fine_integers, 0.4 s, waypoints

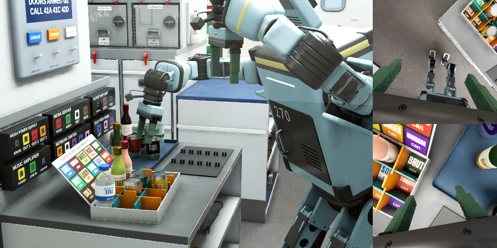R 488 -343 144, 26 5 -97, 18 -98 0, 68. L 400 163 435, 0 0 -100, 0 -100 0, 110. Base. Camera 916 1370 639, -31 -92 -25, -95 32 0
48755,-34254,14401,-30749,-2821,-4080,6811,40046,16289,43524,31380,44,47,11000,0,0,0

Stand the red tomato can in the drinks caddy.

47835,-48439,14830,-30572,-3572,-4032,6811,40057,16317,43504,31386,42,49,11000,-2,4,1
